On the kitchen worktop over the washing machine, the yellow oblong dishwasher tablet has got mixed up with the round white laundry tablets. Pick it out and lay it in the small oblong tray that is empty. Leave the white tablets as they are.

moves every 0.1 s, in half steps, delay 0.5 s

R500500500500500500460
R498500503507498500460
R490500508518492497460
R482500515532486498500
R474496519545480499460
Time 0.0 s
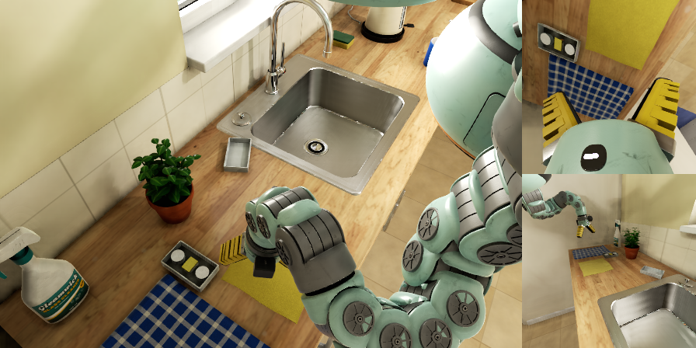C549 R502657330490599511599511494087e526613289

R469494521556476504460
R464492525560474508460
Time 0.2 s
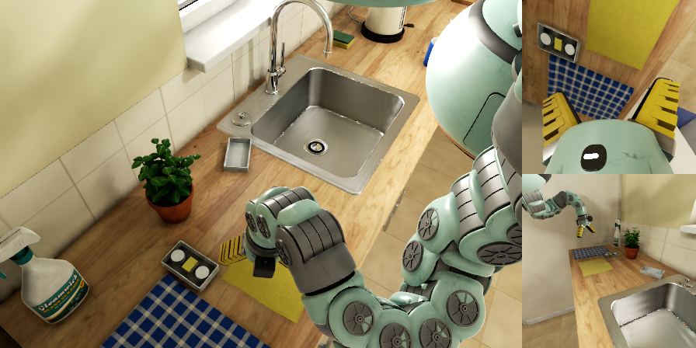C549 R501657330490599513599511494087e526614289

R461490526561472516467
R462488524561468518500
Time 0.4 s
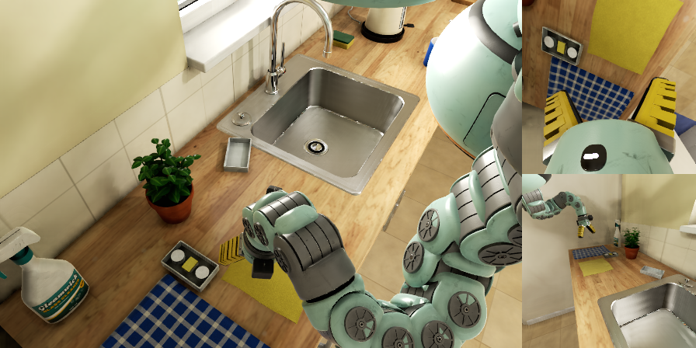C549 R500657332491597522600510500078e527615287

R467486524560466520500
R469484524560466520500
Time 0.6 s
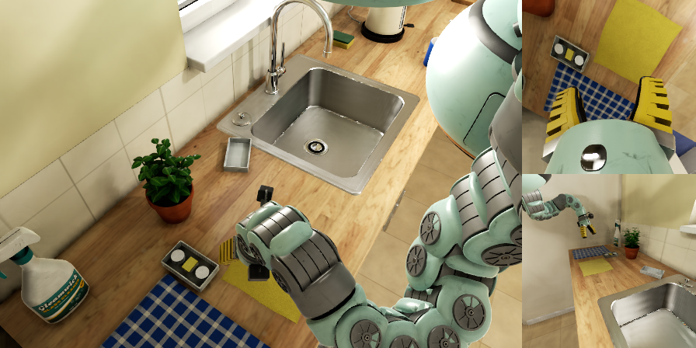C549 R497657334488591539599509510062e530618284

R474484524560464517500
R474486519559460515500
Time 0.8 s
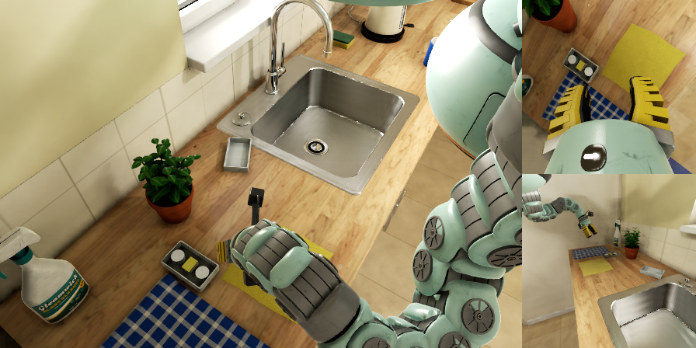C549 R493656337480580556597510521046e534623282

R472484518557458514500
R471484513555456510500
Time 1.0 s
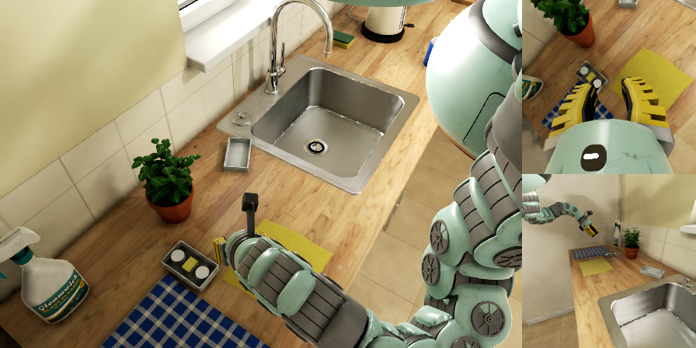C549 R489654340468565569593510534031e539628281

R474486517555454505500
R481488524556454501500
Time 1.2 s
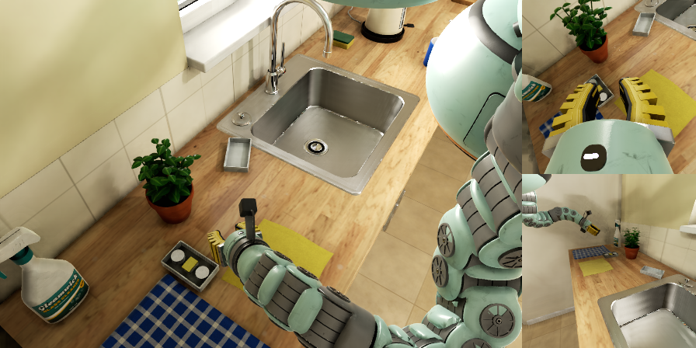C549 R486652342456548576588506547031e545634282

R491486530555454498500e548540590
R500478531553454497500
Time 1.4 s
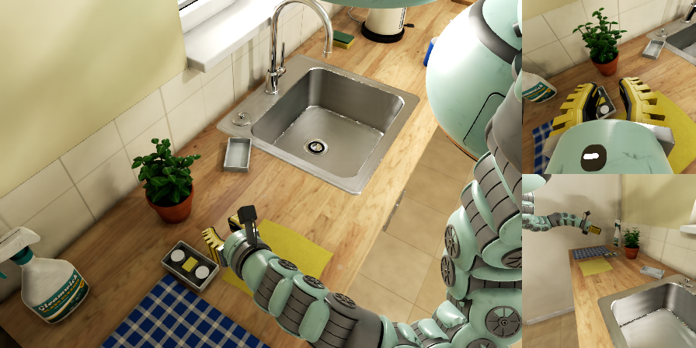C549 R483651344444530577580499560031e550640286

R493478519546452493500
R478482501537448492500
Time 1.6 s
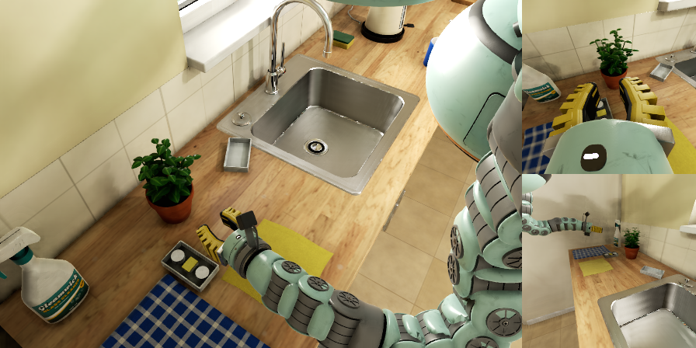C549 R480649345432514571570487570031e554645292

R463482484531442491500
R454486475528438489500
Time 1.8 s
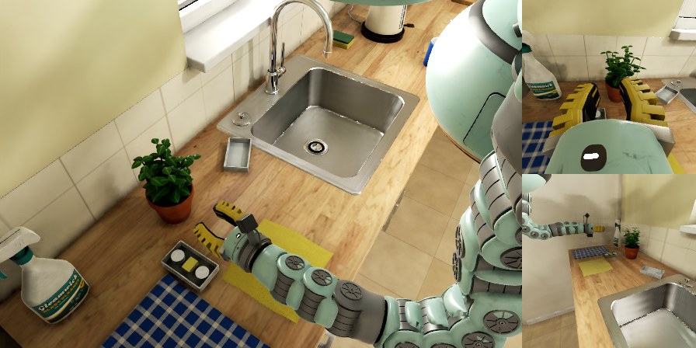C549 R479648348421502561559472576031e559649300

R453492474525436485500
R455498478523436481500
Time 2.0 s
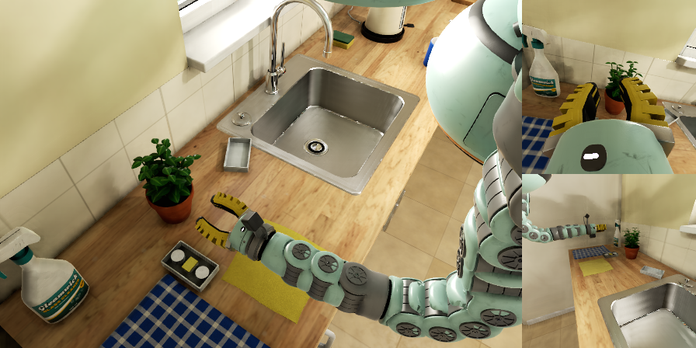C549 R478646350412495547545457579031e563651310

R461500491522436476500
R472504508519436469500
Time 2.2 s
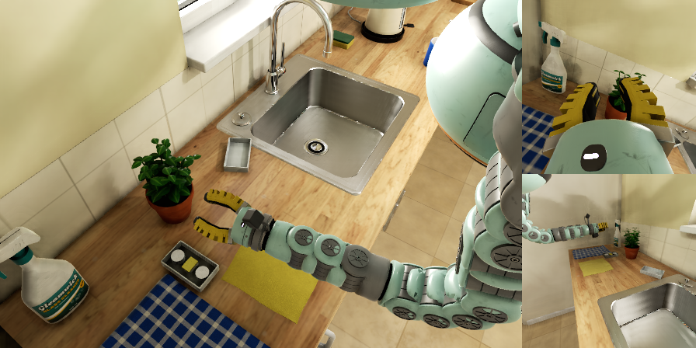C549 R474644348404493529528447580031e562651316

R482504529513442466500
R493502547506452464500
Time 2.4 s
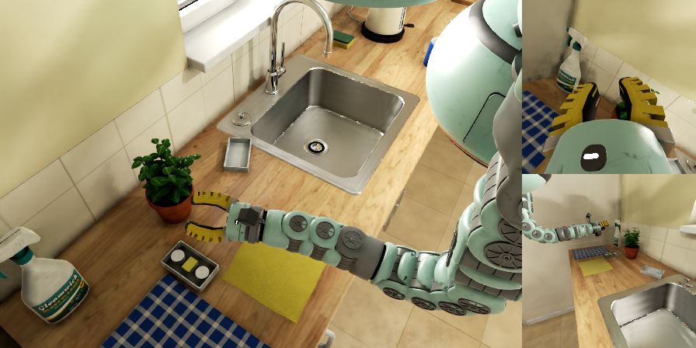C549 R469644345400497507507439579031e559649324

R498498557498460464500
R502492559488470465500
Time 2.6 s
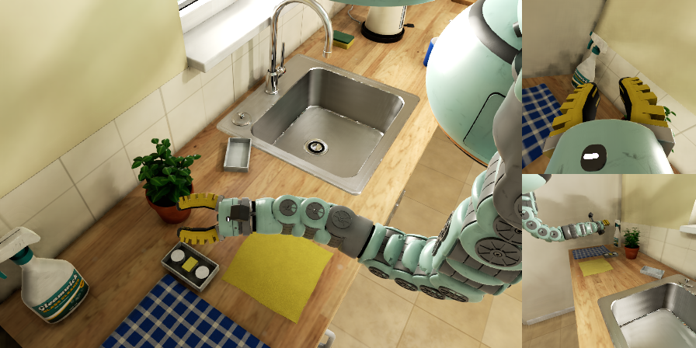C549 R465644343401505485486433573031e554646334

R500488554479478466500
R501486538471484466500
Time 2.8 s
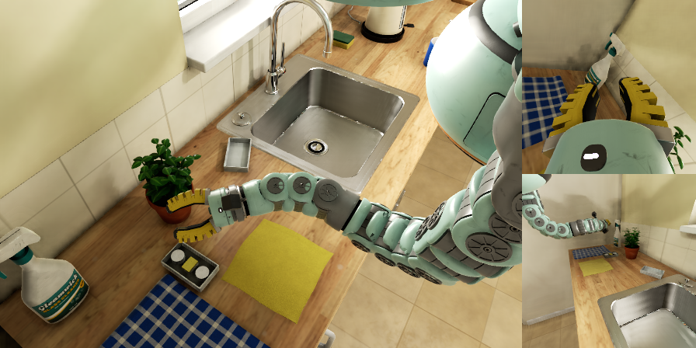C549 R463645346408517466464432564031e548641344

R498482520465486469500e445436544
R499480497462488470500
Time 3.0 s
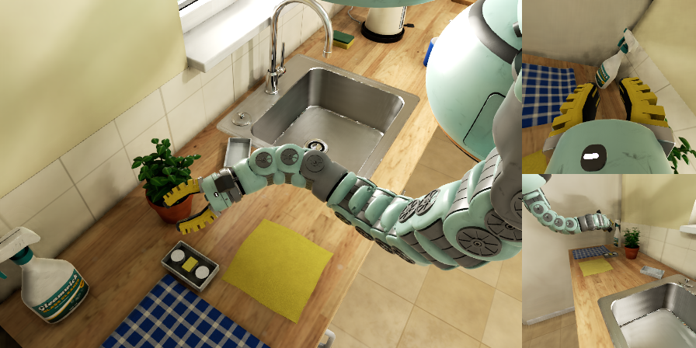C549 R463645351416528453447438558031e542634353

R500476484462490470500
R504468470462492466500
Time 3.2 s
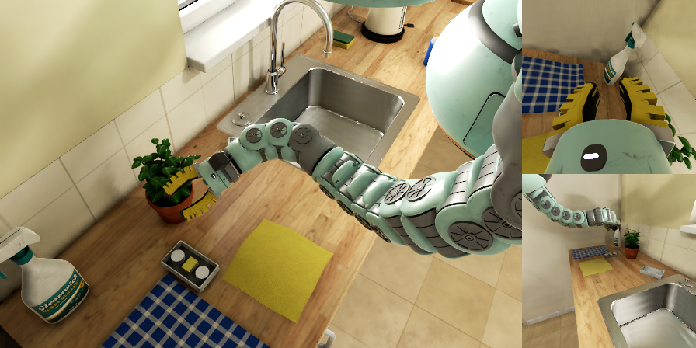C549 R463644357424534445436449557031e535627360

R508460467466494463500
R509454477487498459500
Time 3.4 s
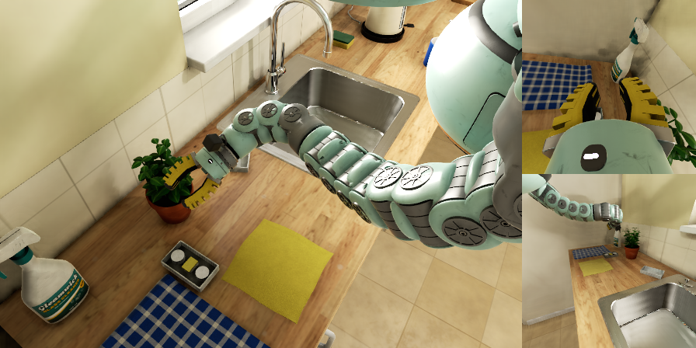C549 R463643360430534437428464560031e530620365

R507452497515502455500e492456486
R502458504536498463500e482446487
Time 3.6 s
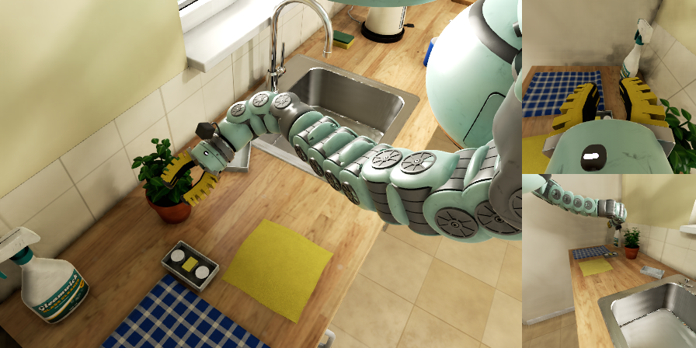C549 R463640358436532430423480561031e526615367

R496470507545490476500e475446487
R491480504538488488500e468454488
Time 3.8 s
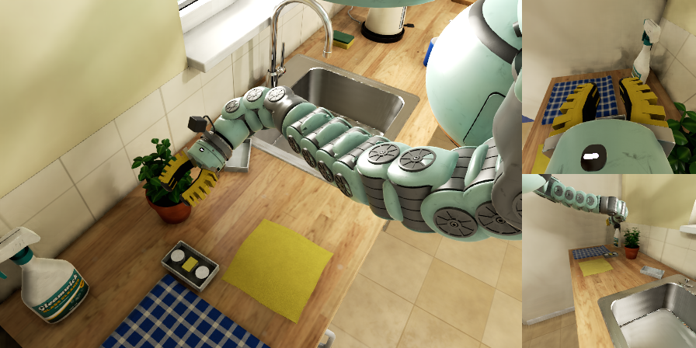C549 R464636355442531425420498561031e524612367

R493488512528492492500e470454484
R496492507520494494500e466440468
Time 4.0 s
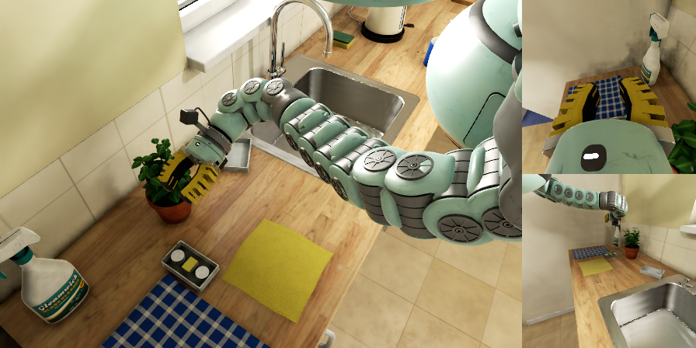C549 R465632354447542426421509561031e523608366

R496492502514496497500e473448467
R498494496510496499500e485472479
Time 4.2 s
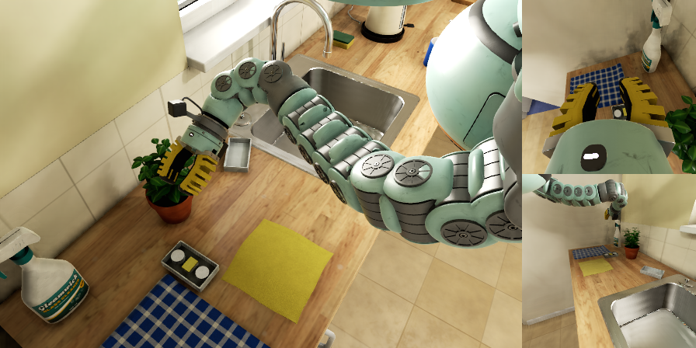C549 R465628354454557433421507560031e520602364

hold
hold
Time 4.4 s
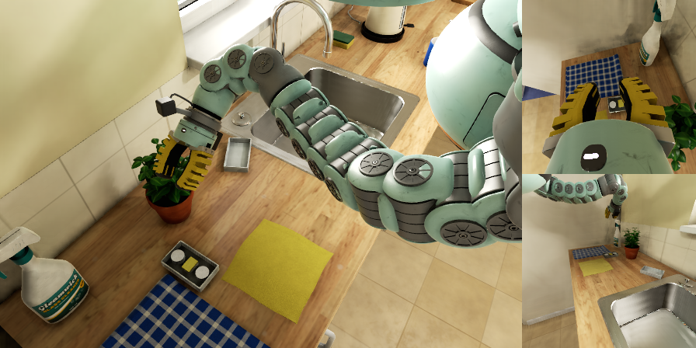C549 R464627356457566438419503559031e517598363

hold
hold
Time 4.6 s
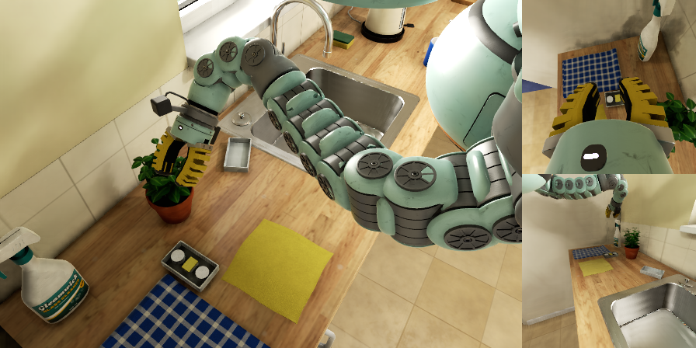C549 R463626356459569440418502558031e514592359

hold
R500504500
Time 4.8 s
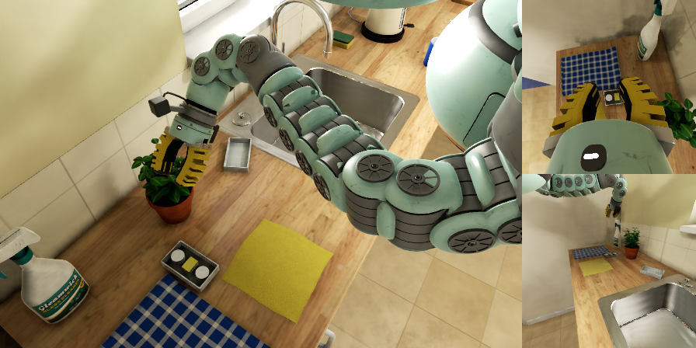C549 R463626356460571442418500557031e514591358

R500512500e498510499
R500522500e498520499
R501530498e500532500
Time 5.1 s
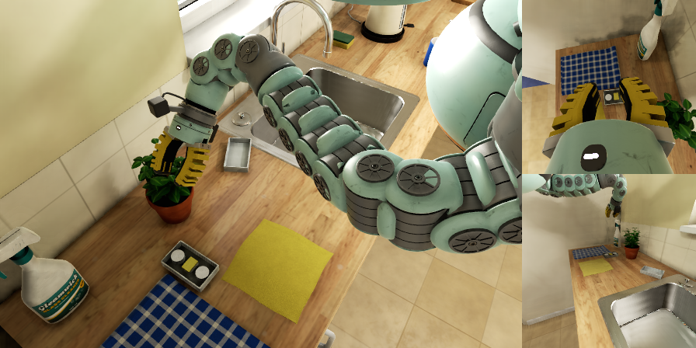C549 R463626356460571442418500557031e514591358

R500538500e500536500
R500548500e500542500
R500544500e500540500
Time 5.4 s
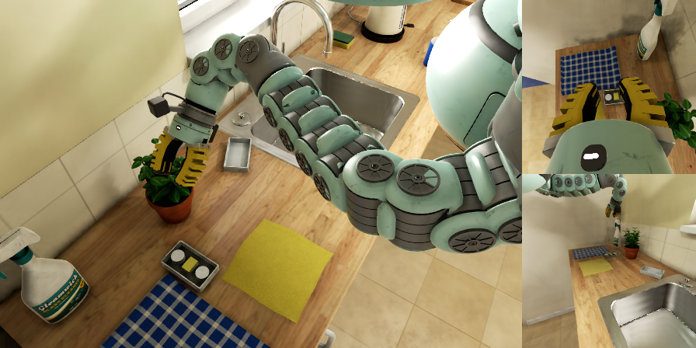C549 R463626356460571442418500557031e514591358

R502536501e500536500
R502536501e500538500
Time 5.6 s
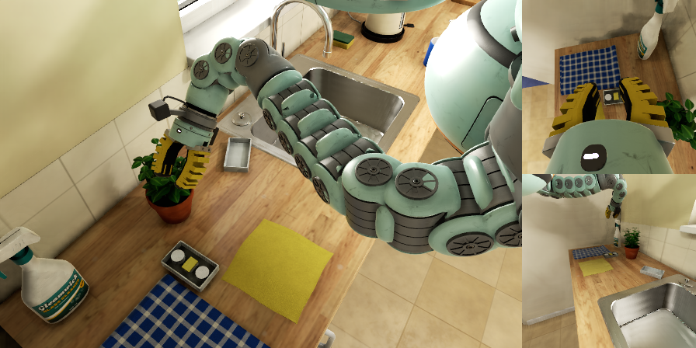C549 R463629356460571442418500557031e514594358

R500540500e500540500
R498540499e498540499
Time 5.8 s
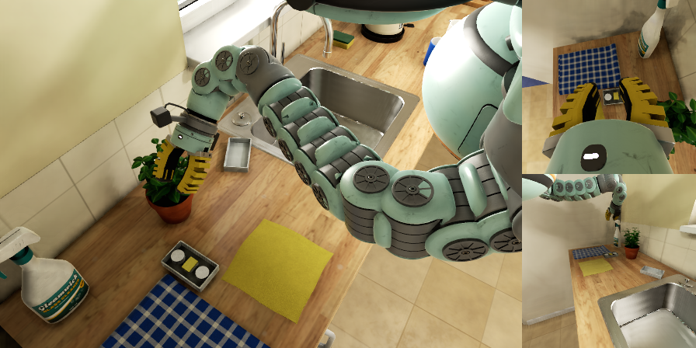C549 R463633356460571442418500557031e513599358

R500544500e500542500
R500540500e500540500
